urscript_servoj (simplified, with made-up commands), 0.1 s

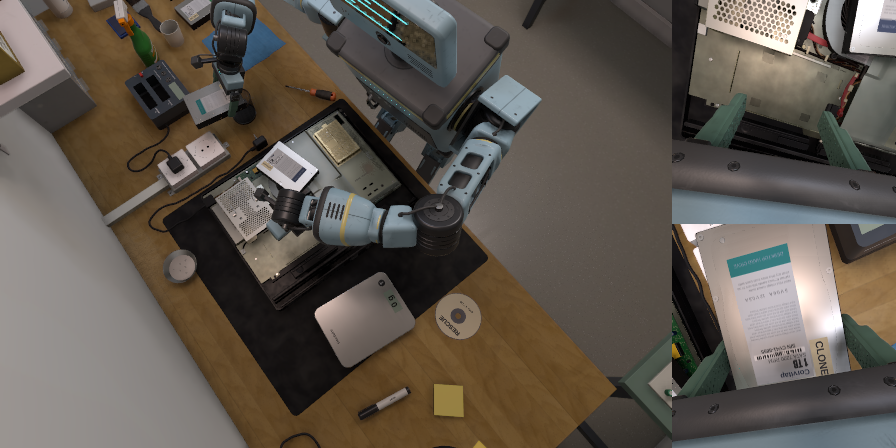R joints 99 91 -69 137 74 -85 66, 388 -411 144, 35 -13 -93, -34 -94 1, 108. L joints 133 16 -109 83 116 -70 -34, 535 18 158, -2 -20 -98, -100 8 0, 77. Torso joints 430. Base. Camera 694 376 1237, -21 -24 -95, -69 72 -3
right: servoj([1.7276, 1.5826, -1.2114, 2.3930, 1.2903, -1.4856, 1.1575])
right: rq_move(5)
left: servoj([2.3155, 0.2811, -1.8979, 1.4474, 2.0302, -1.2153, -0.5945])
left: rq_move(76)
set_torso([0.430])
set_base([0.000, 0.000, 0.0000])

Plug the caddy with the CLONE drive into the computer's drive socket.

right: servoj([1.7312, 1.5820, -1.2071, 2.4027, 1.2878, -1.4922, 1.1658])
right: rq_move(28)
left: servoj([2.3168, 0.2884, -1.8981, 1.4565, 2.0289, -1.2118, -0.5932])
set_base([0.003, -0.023, -0.0383])
